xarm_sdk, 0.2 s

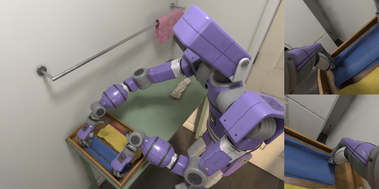R 657 -175 36, 3 6 -100, 89 46 5, 0, tips 14 42 124, 21 50 126, 4 50 127, -13 47 122. L 514 22 36, 5 2 -100, -89 -45 -5, 0, tips 15 -42 125, 22 -52 126, 3 -49 126, -12 -47 121. Base. Camera 496 501 972, -17 -72 -68, -97 24 -2
right.set_servo_cartesian([656.6, -174.6, 36.1, 177.0, -2.1, 117.2])
right.set_gripper_position(0)
right.move_thumb(13.7, 41.8, 124.5)
right.move_index(21.4, 50.4, 125.7)
right.move_middle(3.7, 50.2, 127.1)
right.move_ring(-12.6, 47.4, 121.7)
left.set_servo_cartesian([513.7, 22.1, 36.1, -176.9, -0.5, -63.2])
left.set_gripper_position(0)
left.move_thumb(14.9, -41.7, 124.7)
left.move_index(21.8, -51.7, 126.1)
left.move_middle(3.5, -49.0, 126.4)
left.move_ring(-12.4, -47.0, 121.2)
base.move(0.0, 0.0, 0.0)

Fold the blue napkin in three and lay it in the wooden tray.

right.set_servo_cartesian([661.3, -171.8, 36.1, 177.1, -2.1, 117.2])
right.set_gripper_position(47)
right.move_thumb(15.1, 34.8, 123.9)
right.move_index(21.4, 59.9, 125.7)
right.move_middle(3.7, 60.7, 126.5)
right.move_ring(-12.6, 59.7, 122.2)
left.set_servo_cartesian([518.6, 25.2, 36.1, -176.9, -0.5, -63.2])
left.set_gripper_position(47)
left.move_thumb(14.9, -34.8, 124.2)
left.move_index(20.8, -60.4, 125.6)
left.move_middle(3.5, -61.1, 126.4)
left.move_ring(-12.9, -60.8, 122.3)
base.move(0.0, 0.3, 0.0)
